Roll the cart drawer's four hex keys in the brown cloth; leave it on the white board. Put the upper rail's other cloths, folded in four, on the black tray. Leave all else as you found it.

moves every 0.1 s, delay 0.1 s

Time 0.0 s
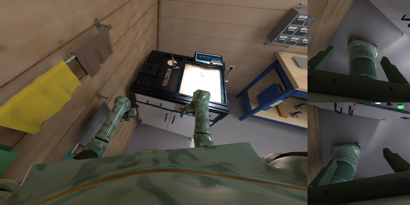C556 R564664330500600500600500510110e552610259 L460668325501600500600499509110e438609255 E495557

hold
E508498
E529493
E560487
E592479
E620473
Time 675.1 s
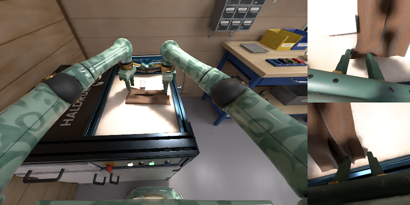C548 R518602366500600498503502600040e558552306 L468601370500600498470498405036e435549307 E500549

R500506500 L500506499
R500506500 L500506499
R500506499 L500505500
L500503500
hold
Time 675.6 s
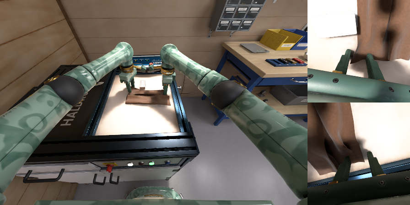C548 R518605366500600498503502600040e557554305 L468604371500600498470498404036e436550306 E500549

hold
hold
R500499499500500499497
R500495499
R500492499
R500492499500500500495
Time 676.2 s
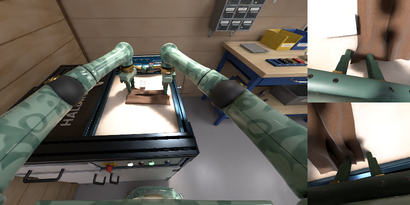C548 R518604365500600498503502600037e557553305 L468605371500600498470498404036e436550306 E500549

R500495502
R500497505501500500496
R500498506
R501499506501500500500
hold
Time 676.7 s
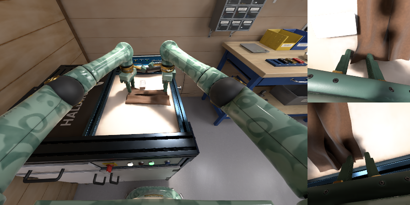C548 R518602368500600499503501600028e555551306 L468605371500600498471498404036e436550307 E500549

R500500501501500500500
hold
hold
hold
R499499506506500500496
R500499511511500500500
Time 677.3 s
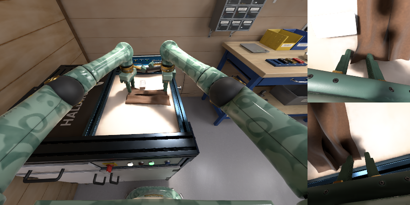C548 R518602368500600500503500600028e555551306 L468605371500600498471498404036e436550307 E500549

R501501507508500500500
R500503502
R500504500
R500504500
R500504500
